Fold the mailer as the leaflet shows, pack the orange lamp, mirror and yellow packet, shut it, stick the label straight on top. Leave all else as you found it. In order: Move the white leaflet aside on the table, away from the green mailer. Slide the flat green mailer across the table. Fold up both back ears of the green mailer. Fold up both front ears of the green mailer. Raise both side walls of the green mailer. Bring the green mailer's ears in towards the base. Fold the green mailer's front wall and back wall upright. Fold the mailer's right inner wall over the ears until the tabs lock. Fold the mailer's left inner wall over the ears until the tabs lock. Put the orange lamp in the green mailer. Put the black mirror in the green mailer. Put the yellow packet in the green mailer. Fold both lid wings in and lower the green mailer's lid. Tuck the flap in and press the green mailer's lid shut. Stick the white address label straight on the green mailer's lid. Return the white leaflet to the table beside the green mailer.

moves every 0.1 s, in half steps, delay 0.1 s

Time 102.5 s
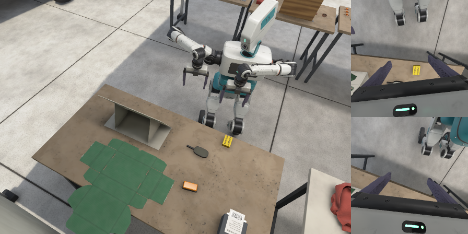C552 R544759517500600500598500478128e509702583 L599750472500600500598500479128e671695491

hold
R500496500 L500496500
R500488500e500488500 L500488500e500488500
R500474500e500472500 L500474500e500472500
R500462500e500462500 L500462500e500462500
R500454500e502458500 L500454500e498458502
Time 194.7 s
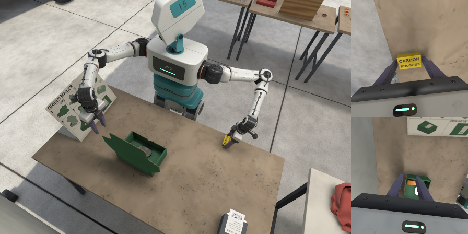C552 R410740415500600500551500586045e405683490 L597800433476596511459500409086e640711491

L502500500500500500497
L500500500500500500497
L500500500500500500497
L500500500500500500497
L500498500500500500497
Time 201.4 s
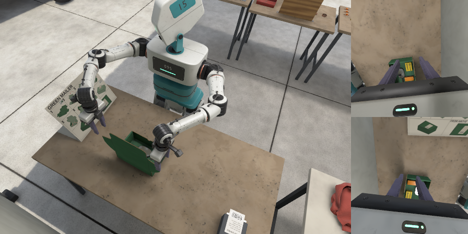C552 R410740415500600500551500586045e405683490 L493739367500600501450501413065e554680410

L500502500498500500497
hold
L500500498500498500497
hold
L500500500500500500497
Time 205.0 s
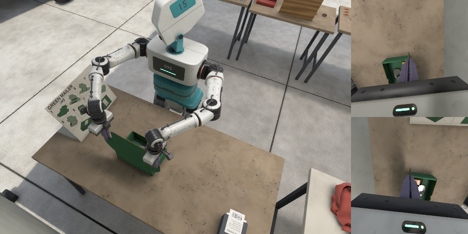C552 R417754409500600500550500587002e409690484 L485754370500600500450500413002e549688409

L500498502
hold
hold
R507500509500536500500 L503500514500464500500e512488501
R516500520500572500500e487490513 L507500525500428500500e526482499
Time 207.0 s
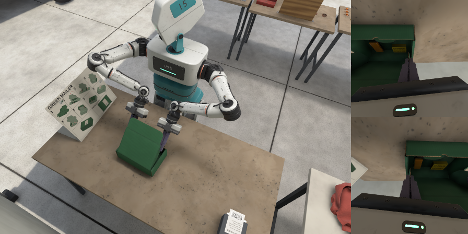C552 R442771428462565435581490443002e403694489 L489772401462565434590510458002e569692407

R507542509468500517500e538570460 L503538510468498519500e479606496
R505526506479500510500 L498522504479500512500e488568501
L498506500
hold
hold
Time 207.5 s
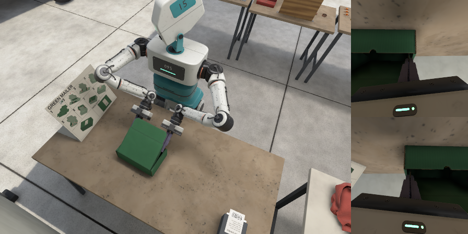C552 R443777430456550425582488444002e408704484 L490777403457550425589512457002e566707407

R502502498500500500516 L498498498
hold
hold
hold
hold
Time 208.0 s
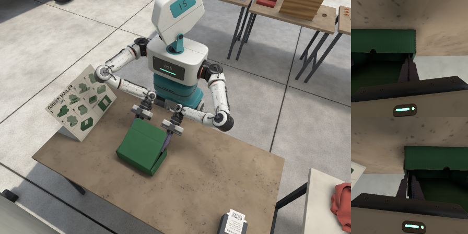C552 R443777430456550425582488444018e409704483 L490777402457550425589512456002e567707407

hold
hold
hold
R500498500
R503496514510494503500
R509490531521488508500
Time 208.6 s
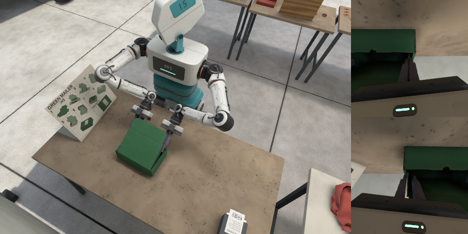C552 R443777430456550425582488444018e408704483 L490777402457551425589512457002e567707407

R512488541533484509500
R509490545541482506500e482440520 L500500500
R481498548551488491500e450426559
R449504549560494476500e415426611
R453488537554474478500e424430624
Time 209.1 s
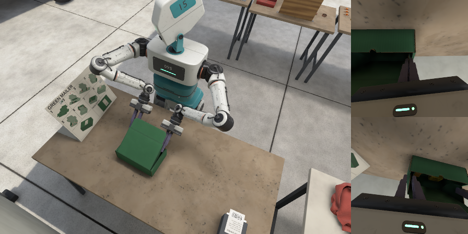C552 R442775442466576445589507456018e397687497 L490777402457550425589512456002e566707407

R476468521541444492540e456428605
R489458513532430503540e488420576
R491458511531430505540e500434556
R491460511530432503540e500460542
R495462511530430503540e492496525
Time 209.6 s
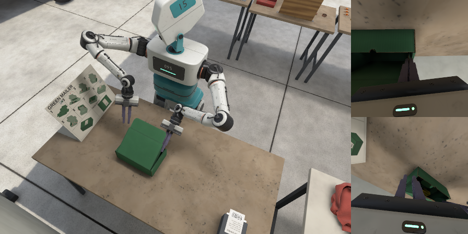C552 R436767447491593464599511504019e392671516 L489777403457550425589512457002e566707407

R503460508531426505540e490520501
R524462496531426505540
R552464479530428503540
R579474464526440503540
R594484454519454504530
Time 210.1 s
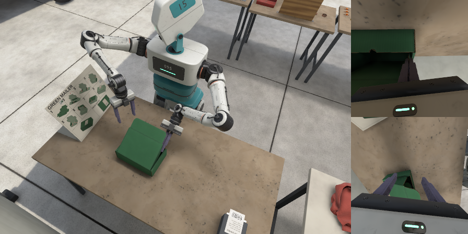C552 R440756446504599490574503567098e394671511 L489777403457550425589512457002e566707407

R597500450512466503500e580502399
R597514448510476501500e585510409
R593532448506486499500e582522419
R585548451502494500500
R555540468498498500500
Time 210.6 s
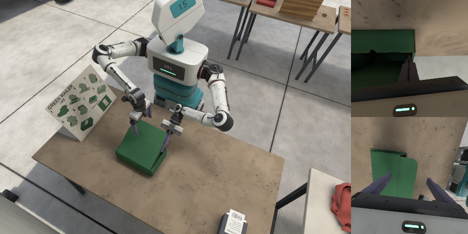C552 R466758432503600505551494586128e416674484 L490777402457551425589512457002e566707407

R521518488
hold
hold
hold
L500500500498500502516
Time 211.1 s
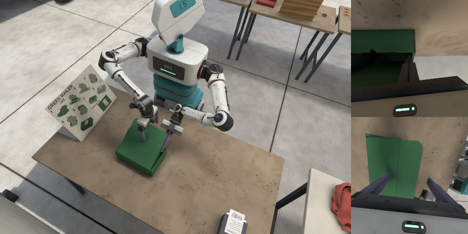C552 R474763428503600505550494586128e422677478 L490777402457551425589512457002e566707407

hold
hold
L500498500500500500500
hold
L498500500
